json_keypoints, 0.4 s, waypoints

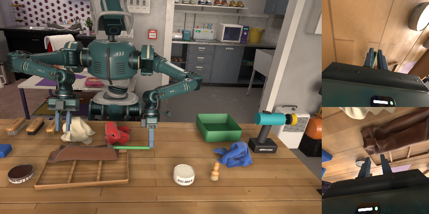R 559 -118 119, 42 -1 -91, 1 100 -1, 29. L 548 246 42, 46 4 -89, 89 5 46, 12. Base. Camera 1351 229 604, -90 5 -43, 3 100 6
{"right": {"points": [508.2, -117.2, 227.9, 558.3, -142.8, 119.1, 558.8, -94.0, 118.8]}, "left": {"points": [492.8, 241.4, 148.8, 561.8, 246.6, 49.5, 533.4, 244.8, 34.8]}, "base": [0.0, 0.0, 0.000]}

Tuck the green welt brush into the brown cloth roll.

{"right": {"points": [508.2, -117.5, 228.0, 558.3, -143.1, 119.3, 558.8, -94.3, 119.0]}, "left": {"points": [505.1, 207.4, 153.6, 562.3, 212.0, 47.4, 537.2, 210.5, 37.2]}, "base": [0.0, 0.1, 0.000]}
